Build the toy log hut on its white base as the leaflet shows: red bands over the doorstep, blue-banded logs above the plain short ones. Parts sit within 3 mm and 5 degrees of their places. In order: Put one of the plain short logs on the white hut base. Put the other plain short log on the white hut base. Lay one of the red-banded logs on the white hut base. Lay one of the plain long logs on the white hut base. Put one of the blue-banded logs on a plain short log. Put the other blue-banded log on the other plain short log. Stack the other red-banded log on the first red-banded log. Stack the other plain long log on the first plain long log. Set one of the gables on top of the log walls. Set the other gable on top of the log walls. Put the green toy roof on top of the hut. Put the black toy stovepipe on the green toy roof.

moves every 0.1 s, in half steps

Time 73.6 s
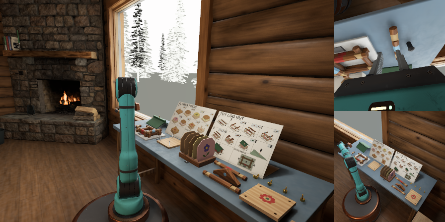C512 R418613663527594520439500579036

R482528527
hold
hold
hold
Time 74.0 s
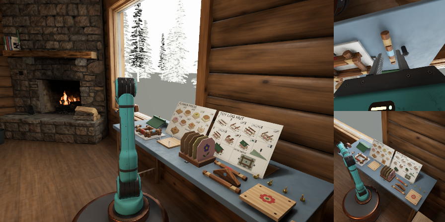C512 R416617667526594521438500579036

hold
hold
R504510501
R507526504
R512542507
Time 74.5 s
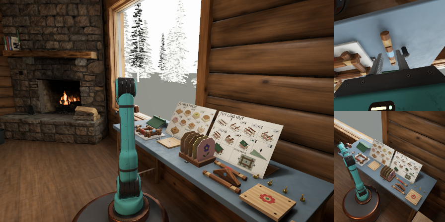C512 R416619667526594521438500579036

R515548509
R515548509
R512542507
R508530506
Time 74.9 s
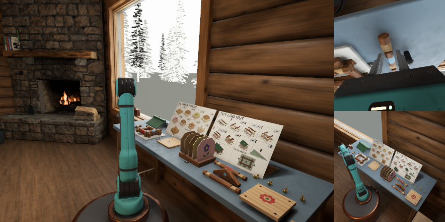C512 R419628669526594521438500579036

R505516503
hold
R501502498
hold
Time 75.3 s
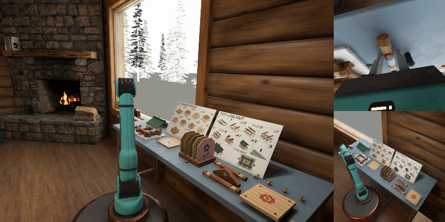C512 R419630669526594521438500579036

R499498498500500500464
hold
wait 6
R501496496
hold
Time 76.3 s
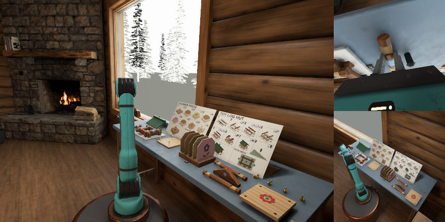C512 R419630669526594521438500579023

hold
hold
hold
R509478487
R520456476
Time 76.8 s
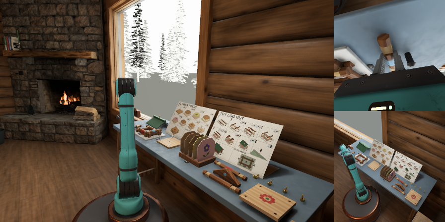C512 R420629669526594520438500579023

R541430454500502500500
R562418436
R584420420500504500500
R597428414500504500500
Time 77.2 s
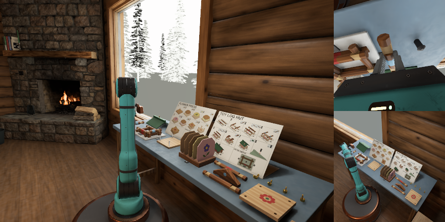C512 R429617660526594520439500579023

R596450418499504498500
R587474431499504498500
R561506451
R539526469
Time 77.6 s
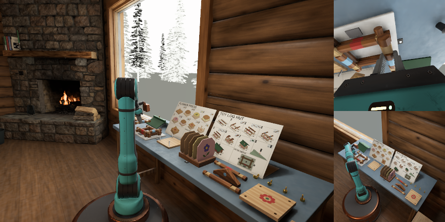C512 R444611648526594520441499581023

R519526485
hold
hold
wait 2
R499500498
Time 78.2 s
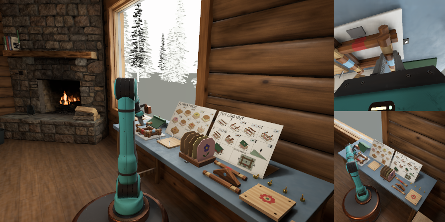C512 R446615646527594520441500581023

R498506499
R498510499
R499510498
R499510498
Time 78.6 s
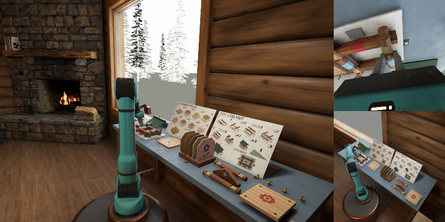C512 R446617646527594519441500581023

R501510498
R499510498
R499510498
R499510496
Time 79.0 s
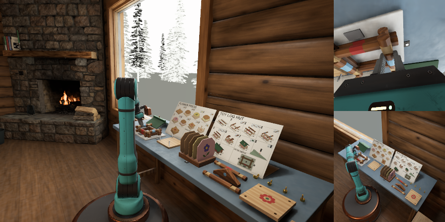C512 R446619646527594520441500581023

R499510496
R499506496
R499504498
R499496498
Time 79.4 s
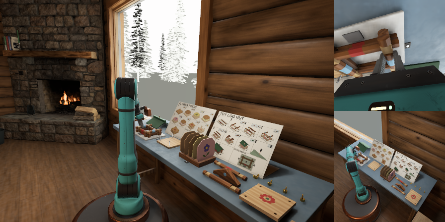C512 R446621646527594520441500581023

hold
hold
hold
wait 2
R499488498
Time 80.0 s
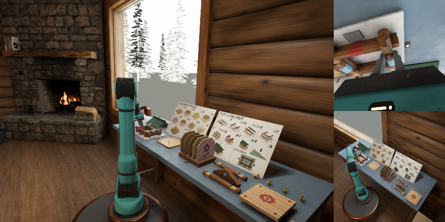C512 R446620646527594520441500581023

R499480498
R499476498
R499480498
R499486498
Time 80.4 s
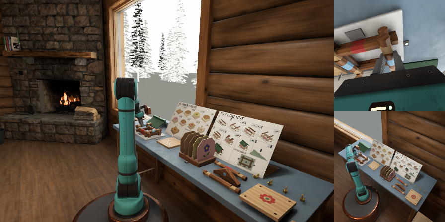C512 R446617646527594520441500581023

hold
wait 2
R501498498
R501502498
R501504498
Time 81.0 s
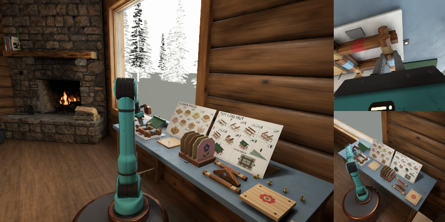C512 R446616646527594520441500581023

R499508498
R499510498
R499512498
R499510498
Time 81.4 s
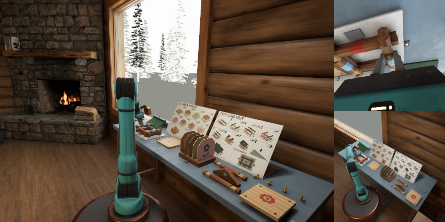C512 R446618646527594520441500581023

R499510496
R499510496
hold
hold
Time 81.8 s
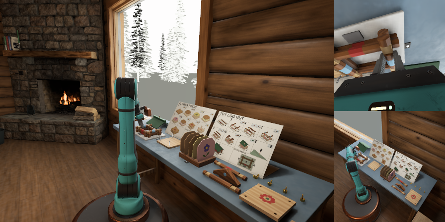C512 R446621646527594520441500581023

hold
R501498498500500500513
hold
hold
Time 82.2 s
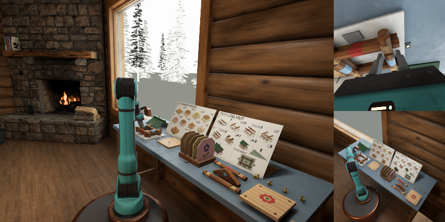C512 R446621646527594519441500581036

hold
R499492498
R495472495
R495446489500500500508
R509430473500502500500
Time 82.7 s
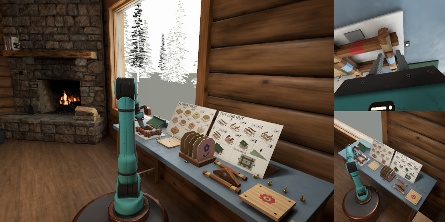C512 R446617646527594519441500581040

R535426453500504500500
R568434428500510500500
R593442405500516500500
R607452389500522500500
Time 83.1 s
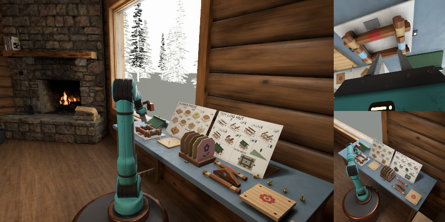C512 R455606635528594518445500583044

R611458381500526500500
R613462379499530498500
R615462378499532498500
R614464376499534498500
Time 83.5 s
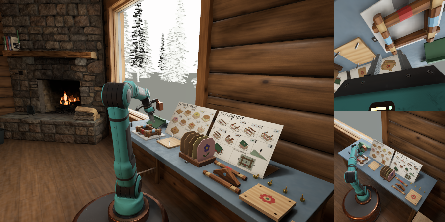C512 R474599615530594514459499591044

R612464377499536498500
R610464376498538499500
R610464377498538499500
R608466378498540499500
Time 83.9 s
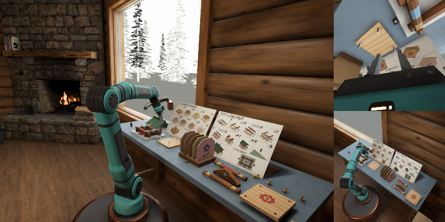C512 R493593594531595507479499598044

R606468379499540498500
R605468381498540499500
R603470383497540497500
R602472386497540497500
